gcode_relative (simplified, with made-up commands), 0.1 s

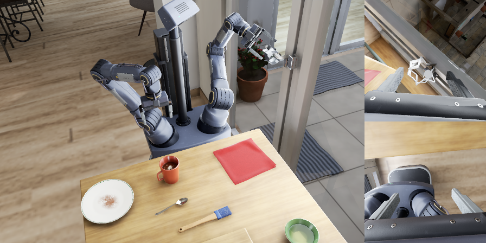R 253 -185 150, 0 0 -100, 0 -100 0, 110. L 128 409 289, 83 42 -37, 2 65 76, 90. Camera 1352 -339 1064, -74 18 -65, 30 95 -8

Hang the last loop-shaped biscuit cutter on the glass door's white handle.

T2 G91 G1 X-4.6 Y-14.7 Z12.6
